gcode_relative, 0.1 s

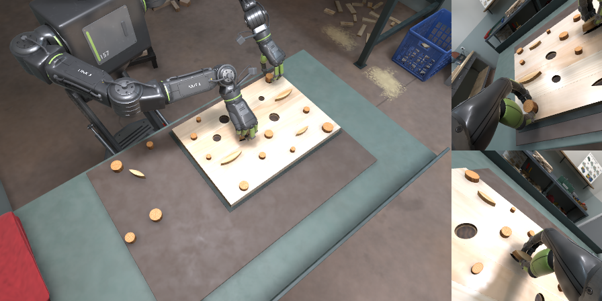R 576 134 69, 3 -1 -100, 98 -19 3, 9, tips 15 36 124, 23 60 125, 6 60 125, -10 43 56, -22 42 51. L 467 404 66, 4 -2 -100, -100 0 -4, 24, tips 16 -28 124, 23 -68 125, 7 -67 125, -10 -42 58, -21 -41 52. Base. Camera 921 -352 937, -34 38 -86, 74 67 0

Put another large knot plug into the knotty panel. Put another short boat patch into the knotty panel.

T1 G91 G1 X0.0 Y0.0 Z0.0 A0.0 B0.0 C0.0 S0.0
T2 G91 G1 X0.5 Y0.4 Z-2.0 A0.0 B0.0 C0.0 S8.0
T2 M100 (thumb) 0.5 -2.9 -1.0
T2 M100 (index) -0.1 1.5 -0.6
T2 M100 (middle) 0.3 1.4 -0.8
